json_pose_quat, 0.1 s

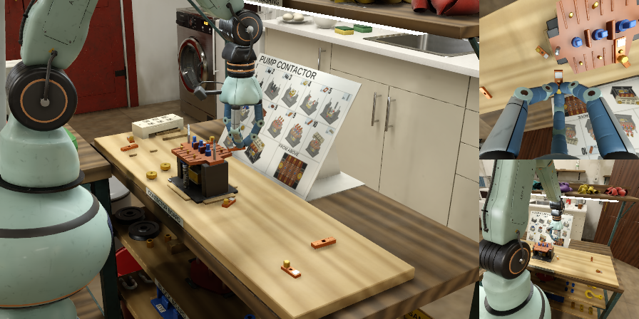R 382 -53 155, 0 -1 -100, 74 67 -1, 5, tips 0 -10 146, 9 5 146, -9 5 146. Base. Camera -238 -1069 589, 48 79 -37, 86 -52 0
{"arm": {"position": [0.382, -0.053, 0.155], "rotation": [0.003, 0.403, 0.915, -0.004], "gripper": 0.005, "thumb": [0.000, -0.010, 0.146], "index": [0.009, 0.005, 0.146], "middle": [-0.009, 0.005, 0.146]}, "base": [0.000, 0.000, 0.000]}

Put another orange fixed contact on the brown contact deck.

{"arm": {"position": [0.372, -0.019, 0.164], "rotation": [-0.002, 0.293, 0.956, -0.002], "gripper": 0.013, "thumb": [0.000, 0.008, 0.135], "index": [-0.015, -0.010, 0.127], "middle": [0.015, -0.008, 0.128]}}
